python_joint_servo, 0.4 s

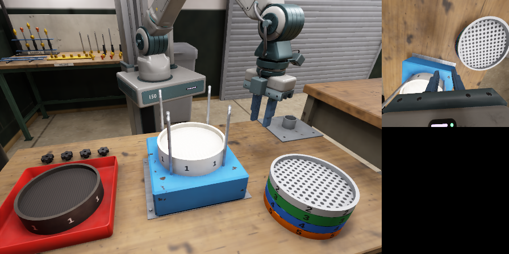R joints -6 42 -5 83 4 56 -89, 648 30 214, -1 -1 -100, 100 0 -1, 30. Torso joints 545. Base. Camera 943 -386 461, -72 48 -50, 55 83 1
arm.servo_j([-0.111, 0.727, -0.089, 1.449, 0.064, 0.975, -1.562])
arm.gripper.move(0.030)
torso.move(0.545)
base.move(0.000, 0.000, 0.000)

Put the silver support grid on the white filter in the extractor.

arm.servo_j([-0.124, 0.966, -0.050, 1.221, 0.042, 0.957, -1.592])
